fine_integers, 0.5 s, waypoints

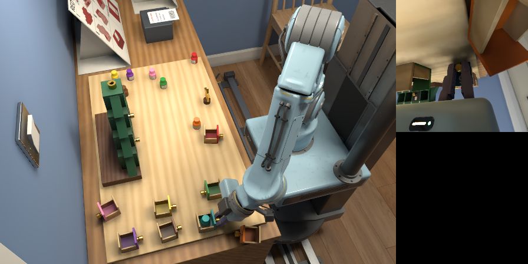R 403 284 831, 47 -4 -88, 9 100 0, 11. Camera 552 618 1678, -16 -59 -79, -97 25 0
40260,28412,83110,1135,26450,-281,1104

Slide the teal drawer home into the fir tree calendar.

40217,28357,86576,1123,26440,-271,0
